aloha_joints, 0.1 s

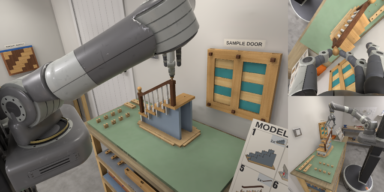R joints 46 68 101 100 151 -113 -136, 583 90 399, 3 4 -100, 63 77 5, 18, tips 0 -22 175, 30 99 175, 0 19 177, -30 95 176. Torso joints 881. Base. Camera 93 -557 647, 43 81 -41, 86 -50 -11
[0.806, 1.181, 1.754, 1.751, 2.634, -1.981, -2.373, 0.12, 0.000, -0.022, 0.175, 0.030, 0.099, 0.175, 0.000, 0.019, 0.177, -0.030, 0.095, 0.176, 0.881, 0.000, 0.000, 0.000]

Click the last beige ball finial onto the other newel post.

[0.806, 1.186, 1.751, 1.755, 2.626, -1.976, -2.374, 0.02, 0.000, -0.008, 0.169, 0.030, 0.100, 0.175, 0.000, -0.003, 0.168, -0.030, 0.095, 0.176, 0.881, 0.000, 0.000, 0.000]
